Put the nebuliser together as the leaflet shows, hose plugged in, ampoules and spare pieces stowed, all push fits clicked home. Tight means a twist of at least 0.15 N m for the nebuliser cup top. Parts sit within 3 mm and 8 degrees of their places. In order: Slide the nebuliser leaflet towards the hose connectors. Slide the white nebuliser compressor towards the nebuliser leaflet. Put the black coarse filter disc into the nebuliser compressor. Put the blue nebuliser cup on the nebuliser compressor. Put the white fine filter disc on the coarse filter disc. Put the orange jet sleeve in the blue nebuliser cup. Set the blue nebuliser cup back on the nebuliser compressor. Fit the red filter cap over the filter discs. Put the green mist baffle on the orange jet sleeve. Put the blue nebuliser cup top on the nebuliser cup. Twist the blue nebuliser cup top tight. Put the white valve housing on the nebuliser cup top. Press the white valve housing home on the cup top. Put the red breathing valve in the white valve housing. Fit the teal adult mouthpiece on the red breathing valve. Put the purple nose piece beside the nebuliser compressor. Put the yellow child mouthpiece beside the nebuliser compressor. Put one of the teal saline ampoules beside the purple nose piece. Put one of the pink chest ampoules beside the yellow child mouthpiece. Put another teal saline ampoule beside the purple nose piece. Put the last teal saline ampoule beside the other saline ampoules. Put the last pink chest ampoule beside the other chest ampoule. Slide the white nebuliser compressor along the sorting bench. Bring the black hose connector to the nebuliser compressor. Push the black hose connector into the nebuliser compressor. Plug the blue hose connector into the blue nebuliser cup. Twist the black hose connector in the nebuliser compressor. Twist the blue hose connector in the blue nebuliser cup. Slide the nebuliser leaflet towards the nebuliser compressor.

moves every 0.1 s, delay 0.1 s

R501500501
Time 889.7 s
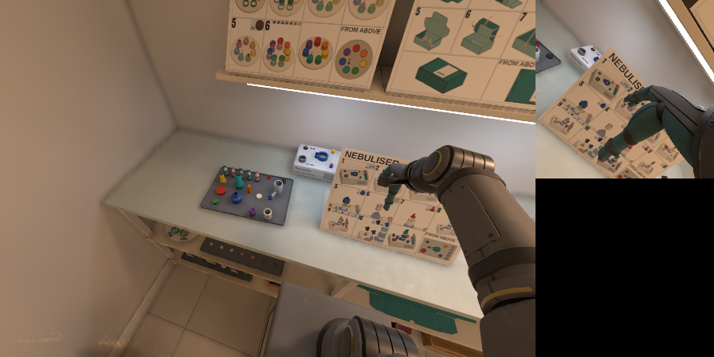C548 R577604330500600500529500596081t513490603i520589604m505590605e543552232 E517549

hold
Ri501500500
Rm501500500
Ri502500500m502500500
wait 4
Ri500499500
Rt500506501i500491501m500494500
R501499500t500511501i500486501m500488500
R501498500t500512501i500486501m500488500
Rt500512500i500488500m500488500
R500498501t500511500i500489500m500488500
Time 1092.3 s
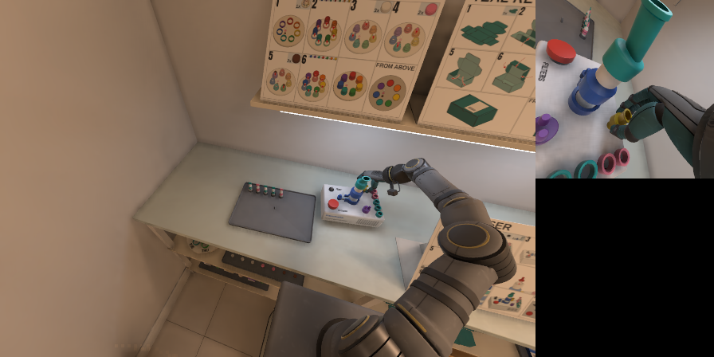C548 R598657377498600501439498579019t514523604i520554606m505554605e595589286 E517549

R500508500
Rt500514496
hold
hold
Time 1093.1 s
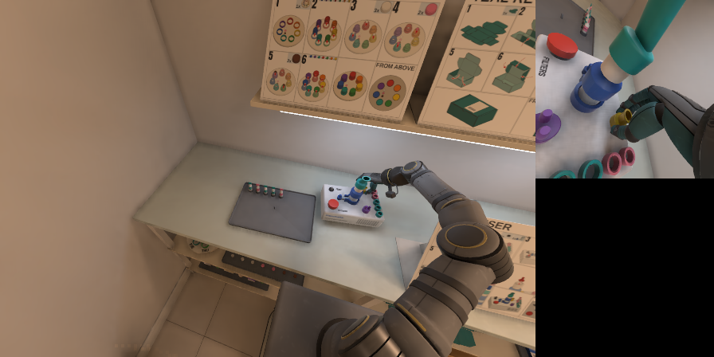C548 R598659377498600501439498579019t513523604i520554606m505554606e595590286 E517549

R500496500t500499500i500502500m500502500
R500487500t500498500i500502500m500502500
R500476500t500498500i500503500m500503500
R497467503500502500500t500494500i500507500m500507500
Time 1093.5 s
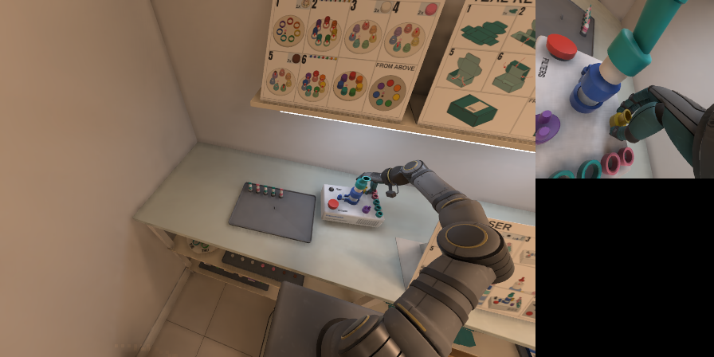C548 R598659377498600501439498579023t513521605i520556606m505556606e595590286 E517549

R493465508500505500500t500496500
R481474518499512500500m500504500
R468485528499518501500
R454495535499524501500
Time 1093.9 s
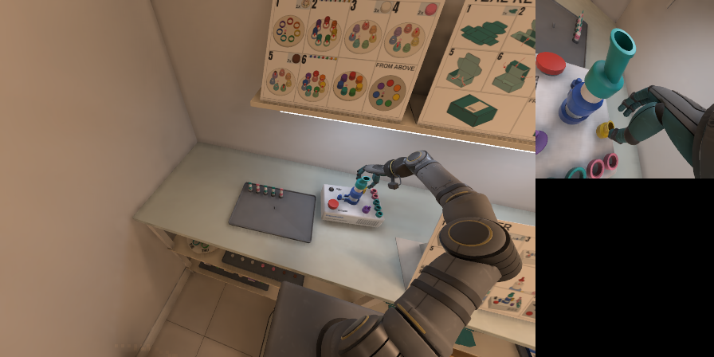C548 R596650379498600501441498581033t513516605i520562606m505563606e592585286 E517549

R444500537500526501500
R438503534500527500500
R434504530500526500500
R432505525500526500500
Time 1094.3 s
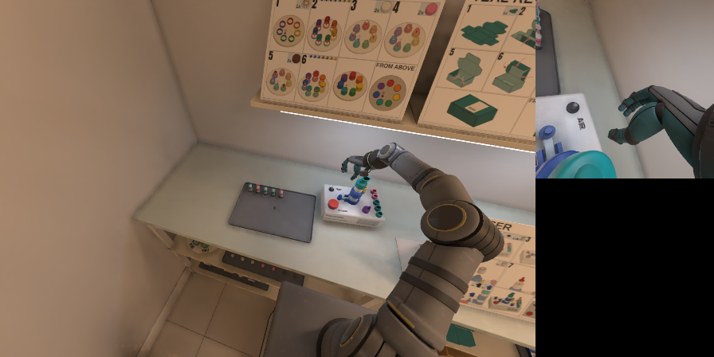C548 R580648390498600500466499594034t513516605i520563606m505563606e582579292 E517549

R430505521500525500500
R429505516500524500500
R428504512500523500500
R428503507501522500500
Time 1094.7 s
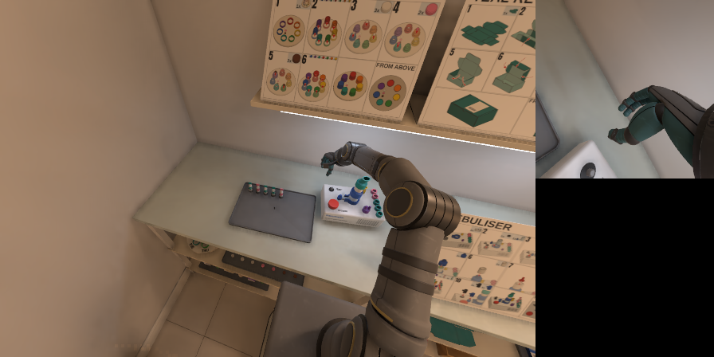C548 R561650397497600500490500599034t513516605i520563606m505563606e564573299 E517549

R427503503501521500500
R427503497501520499500
R427503493500519499500
R428503489500518499500
